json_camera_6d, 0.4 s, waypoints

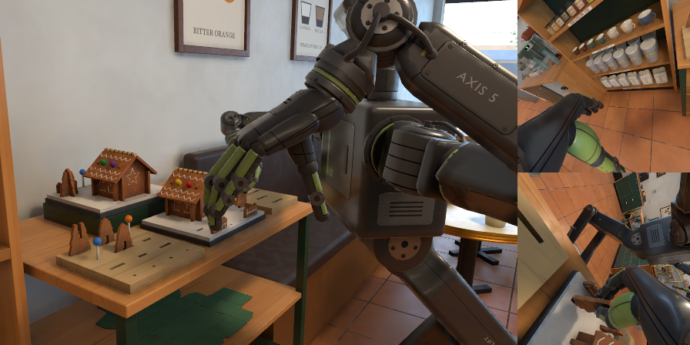R -48 47 1334, -28 93 -22, 85 14 -51, 3, tips 15 37 124, 24 54 126, 6 55 125, -10 43 55, -22 42 50. L 12 44 489, -2 97 22, 99 -1 14, 96, tips 15 12 123, 21 -106 124, 4 -106 125, -13 -107 122, -28 -104 102. Base. Camera 1236, 2 -97 -22
{"right": {"position": [-0.048, 0.047, 1.334], "rotation": [0.444, 0.331, 0.833, 0.851, 0.136, -0.508], "gripper": 0.003, "thumb": [0.015, 0.037, 0.124], "index": [0.024, 0.054, 0.126], "middle": [0.006, 0.055, 0.125], "ring": [-0.010, 0.043, 0.055], "little": [-0.022, 0.042, 0.050]}, "left": {"position": [0.012, 0.044, 0.489], "rotation": [-0.133, -0.223, 0.966, 0.991, -0.006, 0.135], "gripper": 0.096, "thumb": [0.015, 0.012, 0.123], "index": [0.021, -0.106, 0.124], "middle": [0.004, -0.106, 0.125], "ring": [-0.013, -0.107, 0.122], "little": [-0.028, -0.104, 0.102]}, "base": [0.000, 0.000, 0.000]}

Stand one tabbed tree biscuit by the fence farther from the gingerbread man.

{"right": {"position": [-0.045, 0.054, 1.334], "rotation": [0.468, 0.317, 0.825, 0.841, 0.125, -0.526], "gripper": 0.000, "thumb": [0.016, 0.045, 0.121], "index": [0.022, 0.048, 0.124], "middle": [0.006, 0.051, 0.123], "ring": [-0.010, 0.044, 0.055], "little": [-0.022, 0.042, 0.050]}, "left": {"position": [0.012, 0.044, 0.489], "rotation": [-0.133, -0.223, 0.966, 0.991, -0.007, 0.135], "gripper": 0.096, "thumb": [0.015, 0.012, 0.123], "index": [0.021, -0.106, 0.124], "middle": [0.004, -0.106, 0.125], "ring": [-0.013, -0.107, 0.122], "little": [-0.028, -0.104, 0.102]}, "base": [0.000, 0.000, 0.000]}
